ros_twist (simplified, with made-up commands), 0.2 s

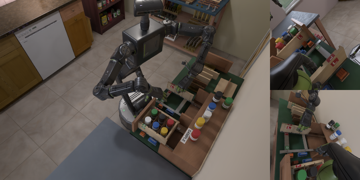R 408 -258 264, 0 1 -100, 48 88 0, 96, tips 15 -12 123, 21 106 124, 4 106 125, -13 107 122, -28 104 102. L 407 42 106, -3 8 -100, 4 100 8, 26, tips 12 -26 124, 21 -67 125, 4 -67 125, -10 -40 66, -21 -39 60. Base. Camera 823 -783 1213, -46 40 -79, 66 75 -1

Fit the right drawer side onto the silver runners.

right_twist: {linear: {x: 0.000, y: 0.000, z: 0.000}, angular: {x: 0.00, y: 0.00, z: 0.00}}
right_gripper: {position: 0.096}
right_thumb: {thumb_x: 0.000, thumb_y: 0.000, thumb_z: 0.000}
right_index: {index_x: 0.000, index_y: 0.000, index_z: 0.000}
right_middle: {middle_x: 0.000, middle_y: 0.000, middle_z: 0.000}
right_ring: {ring_x: 0.000, ring_y: 0.000, ring_z: 0.000}
right_little: {little_x: 0.000, little_y: 0.000, little_z: 0.000}
left_twist: {linear: {x: -0.002, y: 0.002, z: 0.040}, angular: {x: 0.00, y: 0.00, z: 0.00}}
left_gripper: {position: 0.032}
left_thumb: {thumb_x: 0.017, thumb_y: 0.015, thumb_z: 0.001}
left_index: {index_x: 0.012, index_y: -0.014, index_z: 0.001}
left_middle: {middle_x: 0.010, middle_y: -0.012, middle_z: 0.001}
left_ring: {ring_x: 0.000, ring_y: 0.000, ring_z: 0.000}
left_little: {little_x: 0.000, little_y: 0.000, little_z: 0.000}
cmd_vel: {linear: {x: 0.000, y: 0.000}, angular: {z: 0.00}}
